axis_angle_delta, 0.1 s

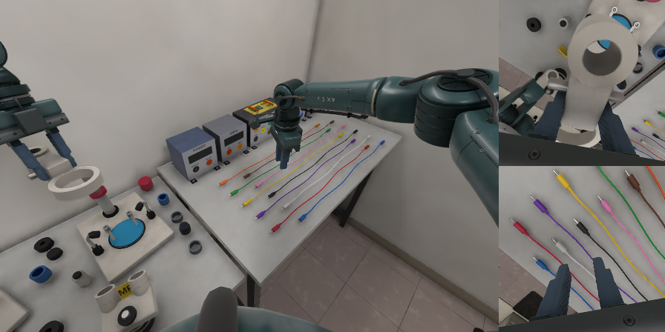R 593 -163 962, 0 0 -100, 99 12 0, 28. L 469 334 1095, -22 -16 -96, 84 -54 -10, 38. Base. Camera 113 -10 1371, 75 -9 -65, -12 -99 0

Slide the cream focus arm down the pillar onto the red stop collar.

right position: 0.0 0.0 0.0; rotation: 0.72 -0.57 0.39 0.1
left position: 4.0 0.6 -0.3; rotation: -0.06 -0.49 -0.87 4.0; gripper: 2.8
base: 0.0 0.0 0.0
